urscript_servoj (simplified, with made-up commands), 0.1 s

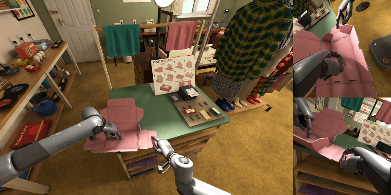R joints -12 48 -54 117 -37 -36 96, 386 -88 787, 21 35 -91, 97 1 23, 0, tips 35 77 95, 30 117 117, 6 40 65, -13 38 60. L joints 27 59 -50 117 62 -68 -15, 456 181 835, -12 31 -94, -32 88 33, 0, tips 35 -77 94, 29 -109 121, 6 -40 65, -13 -38 60. Torso joints 694. Base. Head -6 43. Camera 130 -8 1455, 73 -7 -68, -10 -100 0
right: servoj([-0.2129, 0.8350, -0.9348, 2.0430, -0.6489, -0.6210, 1.6800])
right: rq_move(255)
right: set_thumb([0.035, 0.077, 0.095])
right: set_index([0.030, 0.117, 0.117])
right: set_middle([0.006, 0.040, 0.065])
right: set_ring([-0.013, 0.038, 0.060])
left: servoj([0.4767, 1.0375, -0.8811, 2.0474, 1.0887, -1.1817, -0.2621])
left: rq_move(255)
left: set_thumb([0.035, -0.077, 0.094])
left: set_index([0.029, -0.109, 0.121])
left: set_middle([0.006, -0.040, 0.065])
left: set_ring([-0.013, -0.038, 0.060])
set_torso([0.694])
set_base([0.000, 0.000, 0.0000])
set_head([-0.0988, 0.7502])

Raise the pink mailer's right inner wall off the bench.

right: servoj([-0.1998, 0.8365, -0.9657, 2.0392, -0.5947, -0.6531, 1.6530])
right: set_thumb([0.035, 0.077, 0.094])
right: set_index([0.027, 0.085, 0.125])
left: servoj([0.4971, 1.0162, -0.9127, 2.0261, 1.0788, -1.2153, -0.2698])
left: set_thumb([0.035, -0.077, 0.095])
left: set_index([0.030, -0.113, 0.120])
set_torso([0.693])
set_base([0.000, 0.000, 0.0005])
set_head([-0.0967, 0.7503])
